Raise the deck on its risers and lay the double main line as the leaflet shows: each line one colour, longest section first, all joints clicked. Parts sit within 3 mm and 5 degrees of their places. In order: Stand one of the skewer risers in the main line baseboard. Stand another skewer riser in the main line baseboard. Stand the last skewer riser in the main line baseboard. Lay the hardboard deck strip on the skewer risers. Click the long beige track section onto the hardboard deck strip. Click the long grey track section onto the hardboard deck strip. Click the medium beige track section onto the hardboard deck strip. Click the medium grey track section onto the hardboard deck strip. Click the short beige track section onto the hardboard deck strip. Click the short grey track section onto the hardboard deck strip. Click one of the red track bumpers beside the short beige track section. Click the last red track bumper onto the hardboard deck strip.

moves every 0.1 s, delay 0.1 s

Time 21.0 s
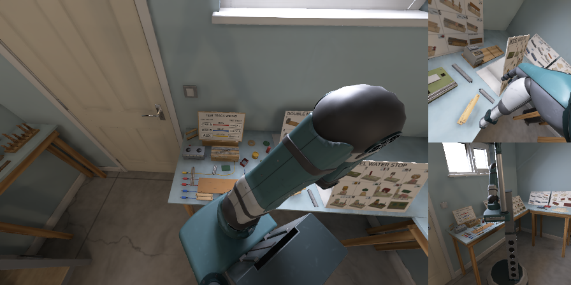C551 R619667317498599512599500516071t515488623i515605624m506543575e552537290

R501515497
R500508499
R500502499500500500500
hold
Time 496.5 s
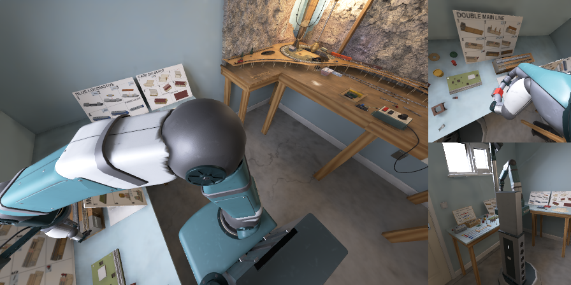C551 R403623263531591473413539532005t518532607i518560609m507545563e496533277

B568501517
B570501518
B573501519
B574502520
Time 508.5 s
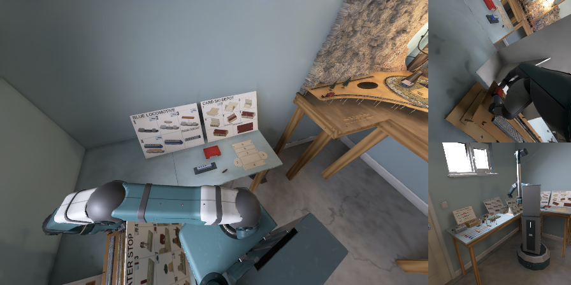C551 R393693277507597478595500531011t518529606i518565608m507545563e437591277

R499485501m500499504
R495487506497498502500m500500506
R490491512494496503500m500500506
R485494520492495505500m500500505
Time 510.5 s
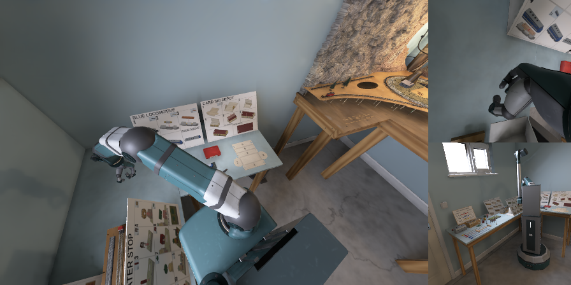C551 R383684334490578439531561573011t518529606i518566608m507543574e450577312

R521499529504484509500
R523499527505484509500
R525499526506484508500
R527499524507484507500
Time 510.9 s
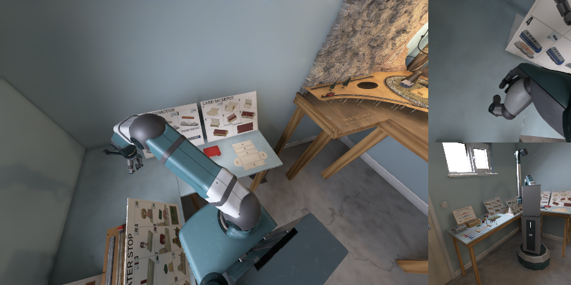C551 R392684347493581441505559581011t518529606i518566608m507543574e457571317

R529499522508484507500
R530499518508484506500
R531499515508485505500
R529499512508487503500
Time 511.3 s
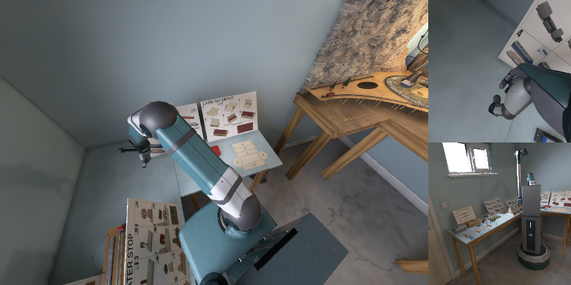C551 R406684357499587451476547585011t518529606i518566608m507543574e467562321

R526500509507489503500
R521500506506492502500
R517500503504494501500
R510500502502496500500
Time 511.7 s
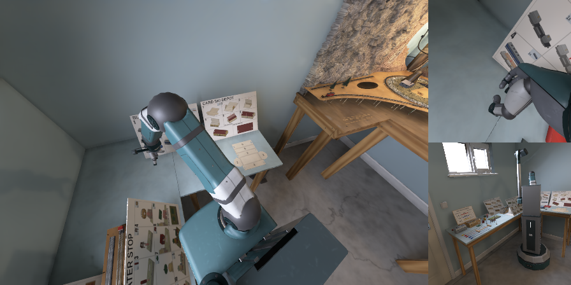C551 R415684360502591459463539585011t518529606i518566608m507543574e471558321

hold
R500500500500500500500
hold
hold
B498500499
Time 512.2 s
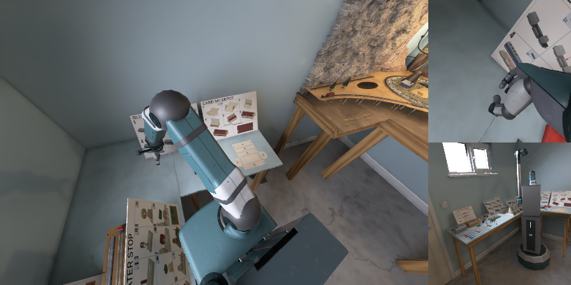C551 R418684361503592461460537584011t518529606i518566608m507543574e473557321

B494500499
B489500498
B484500498
B480500497
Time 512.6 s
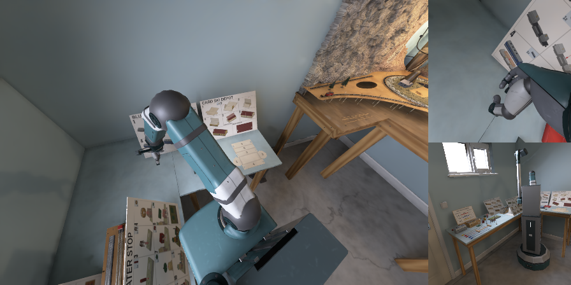C551 R418684361503592461460537584011t518529606i518566608m507543574e473557321

B476500496
B472500495
B467500495
B463500495
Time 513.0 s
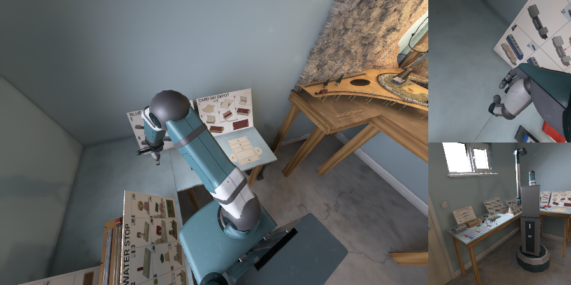C551 R418684361503592461460537584011t518529606i518566608m507543574e473557321

B459500494
B456500494
B452500493
B448500493
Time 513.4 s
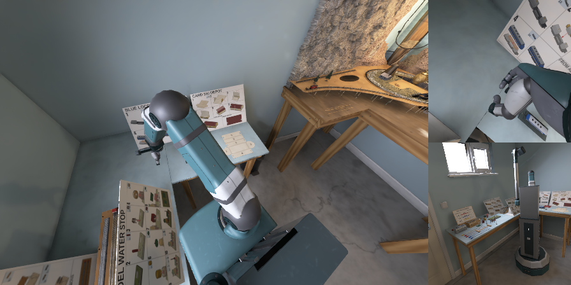C551 R418684361503592461460537584011t518529606i518566608m507543574e473557321

B445501492
B442501492
B439501492
B436500493
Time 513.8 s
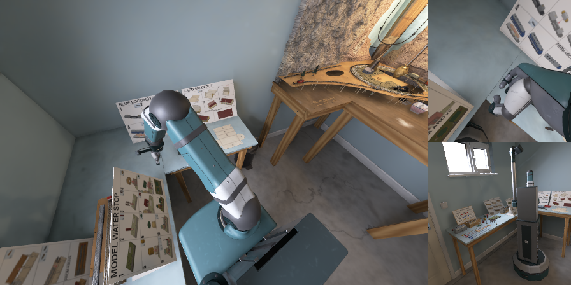C551 R417684361503592461460537584011t518529606i518566608m507543574e473557321

B434500492
B432501491
B430501489
B428501491
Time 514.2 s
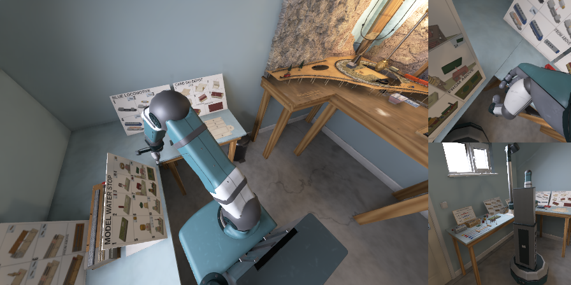C551 R418684361503592461460537584011t518529606i518566608m507543574e473557321

B426501491
B425501491
R500500500 B424501491
B424501490
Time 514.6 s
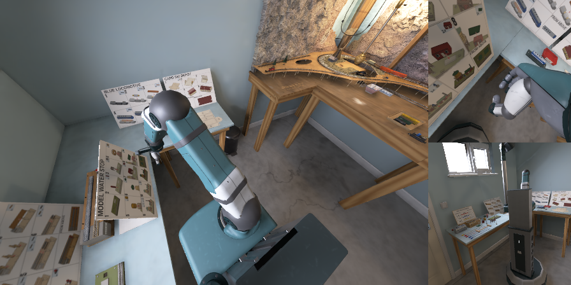C551 R417684361503592461460537584011t518529606i518566608m507543574e475557317

B424501490
B423501491
B423501491
B423501490
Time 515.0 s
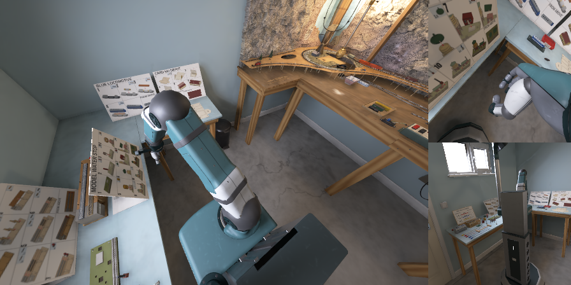C551 R417684361503592461460537584011t518529606i518566608m507543574e473557321

B424501490
B424501490
B426500491
B428500491
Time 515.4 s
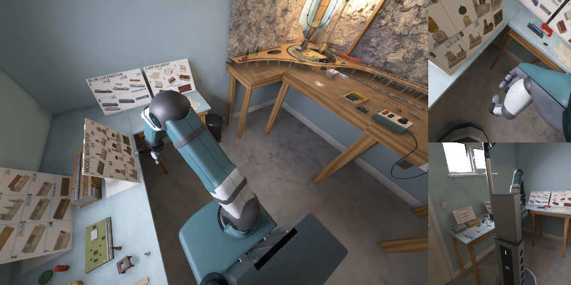C551 R417684361503592461460537584011t518529606i518566608m507543574e472557321

B430501490
B431501489
B433500492
B436500493
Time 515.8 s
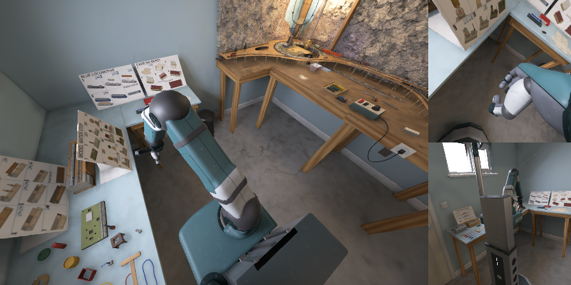C551 R417684361503592461460537584011t518529606i518566608m507543574e474557318

B438500491
B441501491
B445501492
B448500493
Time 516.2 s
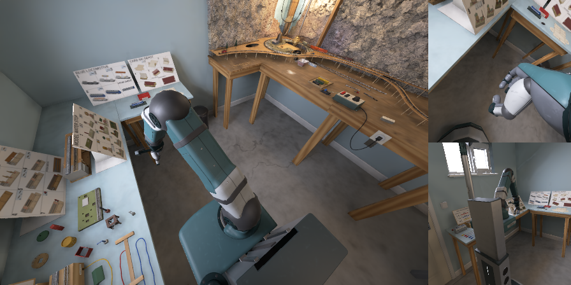C551 R417684361503592461460537584011t518529606i518566608m507543574e474557319

B451500495
B454500494
B458500493
B462500494
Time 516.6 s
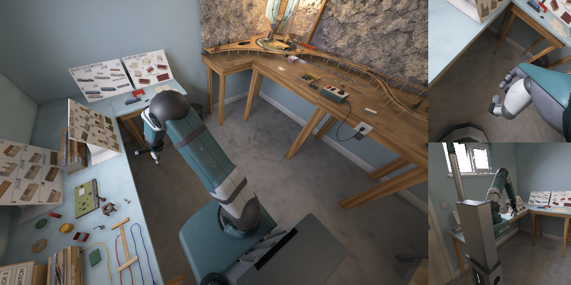C551 R417684361503592461460537584011t518529606i518566608m507543574e473557321

B467500495
B471500496
B475500496
B479500497
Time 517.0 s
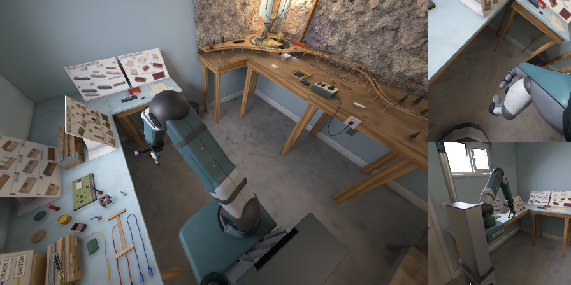C551 R417684361503592461460537584011t518529606i518566608m507543574e472557321

B483500498
B488500498
B493500499
hold
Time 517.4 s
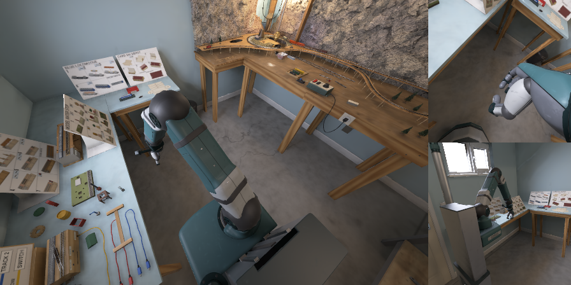C551 R417684361503592461460537584011t518529606i518566608m507543574e473557321

B499500504
B500500510
B500500518
B500500526
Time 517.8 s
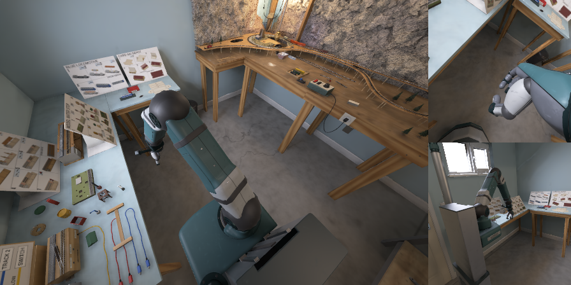C551 R417684361503592461460537584011t518529606i518566608m507543574e473557321

B500500534
R500500499 B500500541
B500500548
B500500554
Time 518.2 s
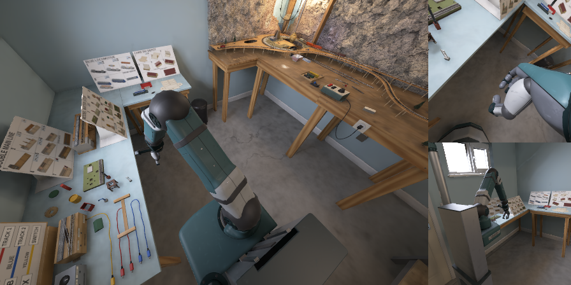C551 R417684361503592461460537584011t518529606i518566608m507543574e472557321

B500500560
R499500500 B500500565
B500500569
R500499499 B500500573
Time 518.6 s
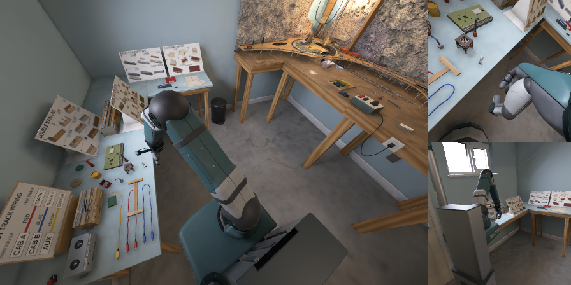C551 R417684361503592461460537584011t518529606i518566608m507543574e472557321

B500500577
B500500581
B500500583
B500500584
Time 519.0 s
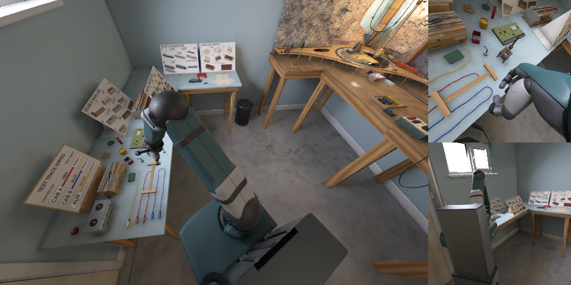C551 R417684360503592461460537584011t518529606i518566608m507543574e472557321

B500500585
B500500585
B500500586
B500500584
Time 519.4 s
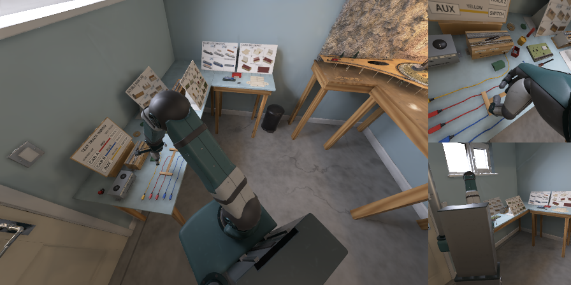C551 R417684360503592461460537584011t518529606i518566608m507543574e473557321

B500500582
B500500579
B500500576
B500500572
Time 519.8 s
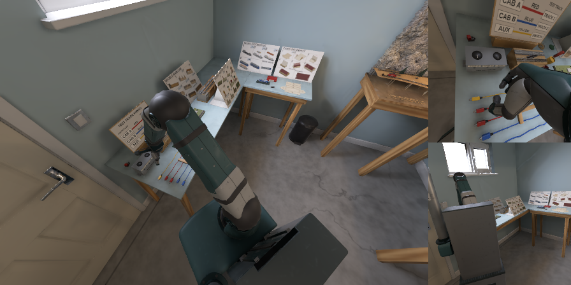C551 R417684360503592461460537584011t518529606i518566608m507543574e473557321

B500500568
B500500562
B500500556
B500500550
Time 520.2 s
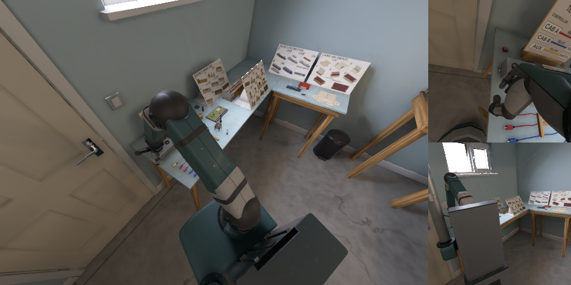C551 R417684360503592461460537584011t518529606i518566608m507543574e473557321

B500500544
R500500500 B500500537
B500500530
R501500501 B500500523
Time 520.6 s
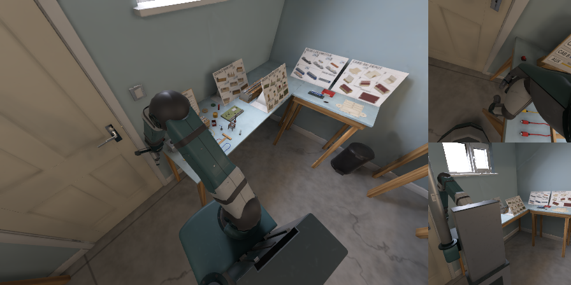C551 R417684360503592461460537584011t518529606i518566608m507543574e473557321

B500500515
R501500501 B500500507
hold
hold
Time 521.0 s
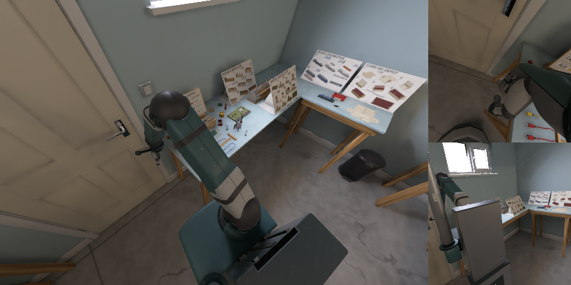C551 R418684361503592461460537584011t518529606i518566608m507543574e473557321

hold
R499500503503499502500t499494501i499505500
R498499508505497504500
R497499512508496506500
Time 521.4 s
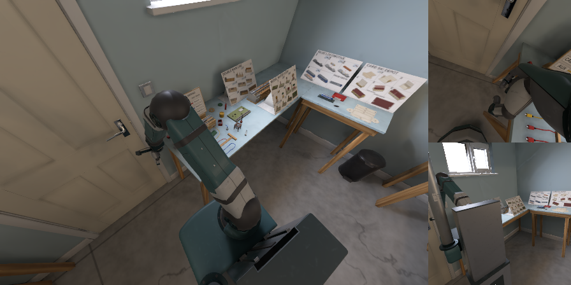C551 R417684363501593464458533585017t517524607i517569608m507543574e473557321

R496499516511495508500i500502500
R495500521513494508500
R494500524515493508500
R493500528516492507500
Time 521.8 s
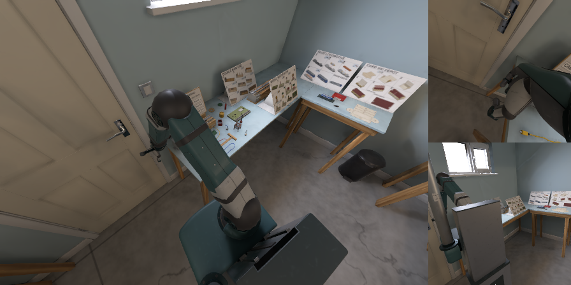C551 R415684370494598479449515585019t517523607i517571608m507543574e474557322

R493500530517492506500
R493501533517492504500
R494502537517492502500
R494502541517491500500
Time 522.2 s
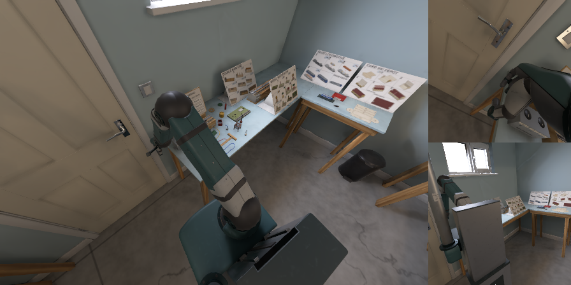C551 R412684384488599502438491578019t517523607i517571608m507543574e473561326

R495502545517491497500
R496504549515491494500
R497505552513492492500
R499507553510492489500
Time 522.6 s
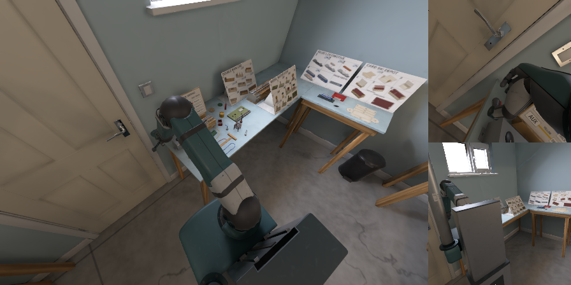C551 R409686407494597525427479564019t517523607i517571608m507543574e472572336

R500508552507492486500
R501510546504492486500
R502512540501494487500
R502514531499495490500
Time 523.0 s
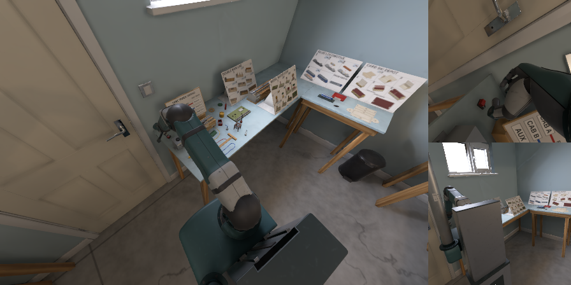C551 R410689426508595531417489555019t517523607i517571608m507543574e472582342

R502515522498496492500
R502514513499498495500
R501513506499499498500
R500508502500499499500
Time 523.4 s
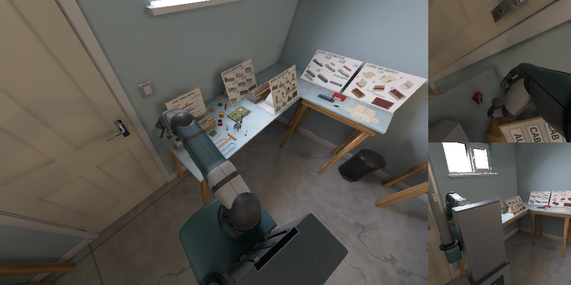C551 R411695434517594529414499552019t517523607i517571608m507543574e471595347

R500502501
R500500500500500500500
hold
R500501500
R501508500501499500500
